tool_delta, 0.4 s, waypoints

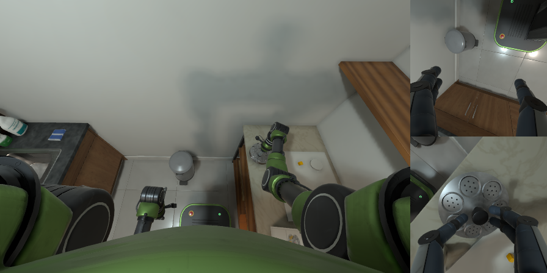R 394 920 414, 13 98 15, 64 -20 74, 37, tips 0 -28 145, 12 26 146, -12 26 146. L -228 869 80, -8 96 28, 4 28 -96, 126, tips 0 75 145, 12 -74 147, -12 -74 147. Base. Camera 1821, 0 87 50, 100 0 0

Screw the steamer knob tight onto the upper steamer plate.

R497501500501523385500t500500500i500500500m500500500 Li500500500m500500500 B500500500
